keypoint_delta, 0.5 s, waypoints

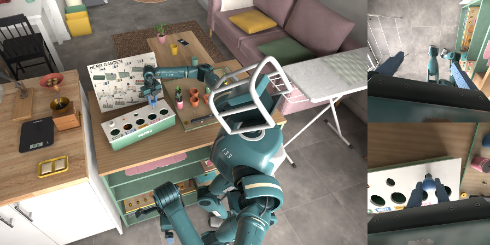R -199 1030 1088, -1 100 1, 83 0 56, 29. L -61 879 325, 0 100 0, -7 0 100, 110. Base. Camera 1174, -1 75 67, 100 2 0

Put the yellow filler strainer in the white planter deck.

R500495500491500494509500506 L500500500 B500500500
